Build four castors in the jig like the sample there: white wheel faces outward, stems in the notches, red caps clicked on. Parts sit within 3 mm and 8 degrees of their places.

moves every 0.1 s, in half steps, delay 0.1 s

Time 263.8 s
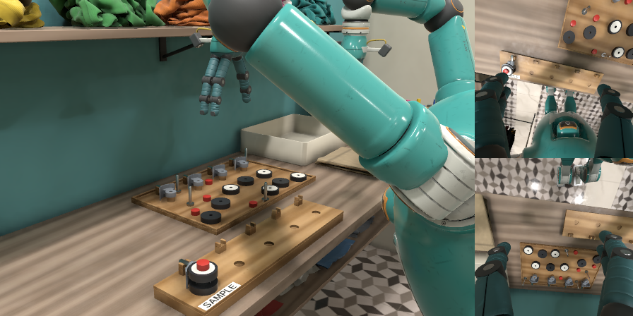C517 R567540512499600500452500412126t500425646i512574647m488574647e631493549 L497533469500600501547499588126t500575645i512426647m488426647e503494397

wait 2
R500500497497500500500
R499502492493500502500
R498504486489498504500e510504503
R499504482484498505500e515506504
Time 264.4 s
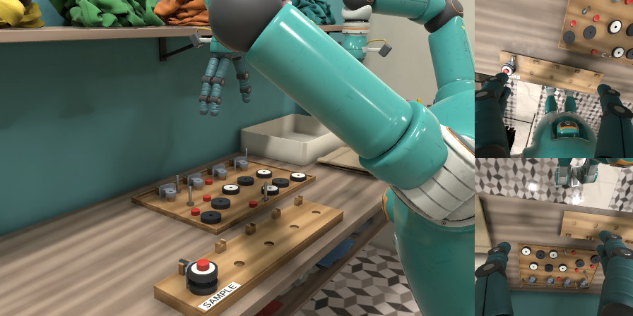C517 R566540511498600497452496412126t500425646i512574647m488574647e632493549 L497533469500600501547499588126t500575645i512426647m488426647e503494397

R498502476478498508500e517508508
R495500471474498510500e520512510
R493498464469500511500e520514510
R491494460465500513500e521518512
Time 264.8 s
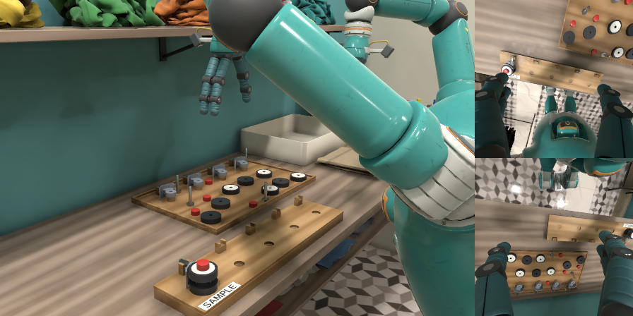C517 R565540504492598480454478414126t500425646i512574647m488574647e635495551 L497533469500600501547499588126t500575645i512426647m488426647e503494397

R489488456461500515500e523520516
R487482455457502517500e525524517
R484472452451504520500e527528518
R480462454450506522500e524532521
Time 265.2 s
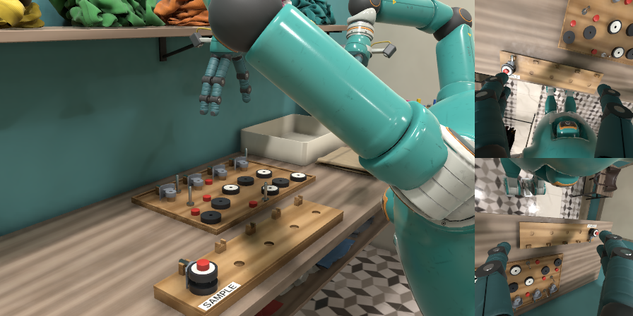C517 R563538495482588455457452423126t500425646i512574647m488574647e640499554 L497533469500600501547499588126t500575645i512426647m488426647e503494397

R477454457447508522500e523534523
R473446464443512522500e520538523
R468438473440516522500e518544526
R465434483440520522500e514548528
